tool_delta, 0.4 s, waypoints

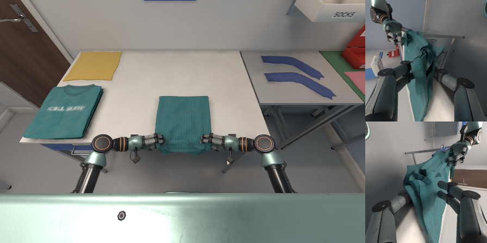R 103 596 254, -87 44 22, -42 -90 11, 44, tips 0 -30 145, 12 31 146, -12 30 146. L -97 595 255, 87 44 22, -43 90 -10, 17, tips 0 16 141, 12 -19 144, -12 -19 144. Base. Head 0 58. Camera 1410, 0 85 53, 100 0 0

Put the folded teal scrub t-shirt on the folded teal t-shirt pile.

R500500500500500500491t500503499i500497499m500497499 L501500500500500500515t500511504i500492503m500493503 B500500500
